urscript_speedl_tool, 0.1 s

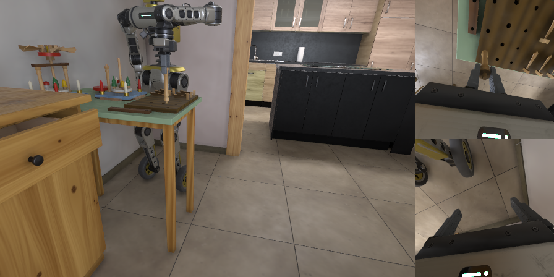R -505 562 1857, 7 100 4, -91 5 41, 110. L -173 79 980, 0 100 0, 22 0 98, 21. Base. Camera 1032, 1 36 93, 100 -4 0

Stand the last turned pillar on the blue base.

speedl(in_tool([0.000, 0.000, 0.000, 0.00, 0.00, 0.00]), a=5) # right
rq_move(0) # right
speedl(in_tool([0.193, 0.135, -0.014, 0.00, 0.00, 0.00]), a=5) # left
rq_move(254) # left
set_base([0.000, 0.000, 0.00])
